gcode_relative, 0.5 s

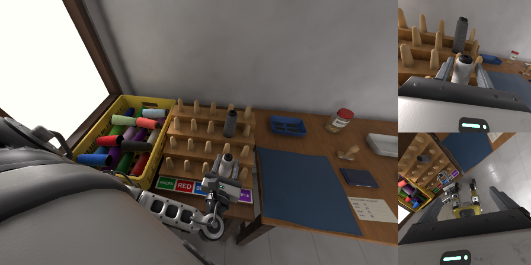R 396 -73 571, 0 0 -100, 0 -100 0, 110. L 393 121 129, 97 26 0, 26 -97 0, 51. Base. Head 34 48. Camera 105 44 585, 56 37 -74, 56 -83 0

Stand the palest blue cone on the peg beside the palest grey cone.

T2 G91 G1 X0.1 Y0.6 Z14.4 A0.2 B0.0 C0.0 S51.1
